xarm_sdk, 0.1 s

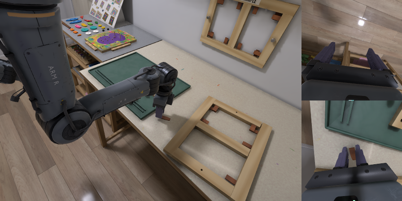R 371 -272 826, 0 0 -100, 93 37 0, 24. L 61 269 694, 0 0 -100, 0 100 0, 94. Base. Camera -62 -555 1395, 57 44 -69, 66 -75 6
right.set_servo_cartesian([371.4, -272.4, 826.4, -179.8, -0.1, 111.4])
right.set_gripper_position(216)
left.set_servo_cartesian([60.5, 269.3, 694.1, 180.0, 0.0, -180.0])
left.set_gripper_position(850)
base.move(0.0, 0.0, 0.0)

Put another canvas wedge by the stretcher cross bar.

right.set_servo_cartesian([371.4, -272.4, 813.4, -179.9, 0.0, 111.4])
left.set_servo_cartesian([60.7, 269.4, 694.1, 180.0, 0.0, -180.0])
base.move(0.2, 0.0, 0.0)
